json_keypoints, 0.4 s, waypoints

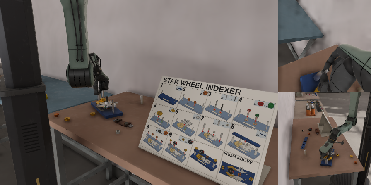R 300 431 64, 0 0 -100, 71 71 0, 5, tips 22 38 128, 24 70 130, 8 54 76, -14 52 68. Base. Camera -132 -821 442, 48 84 -27, 87 -50 -1
{"arm": {"points": [299.7, 431.1, 184.4, 290.7, 422.3, 64.4, 308.6, 440.1, 64.4], "thumb": [22.3, 37.6, 128.0], "index": [24.2, 70.2, 130.2], "middle": [8.1, 53.6, 75.8], "ring": [-13.6, 52.2, 67.6]}, "base": [0.0, 0.0, 0.000]}

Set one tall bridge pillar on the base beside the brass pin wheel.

{"arm": {"points": [299.6, 431.0, 179.3, 292.3, 424.0, 59.3, 306.5, 438.1, 59.3], "thumb": [23.3, 43.5, 126.0], "index": [25.2, 64.1, 127.7], "middle": [8.1, 53.1, 76.5], "ring": [-13.6, 52.3, 67.6]}, "base": [-0.1, 0.0, 0.000]}
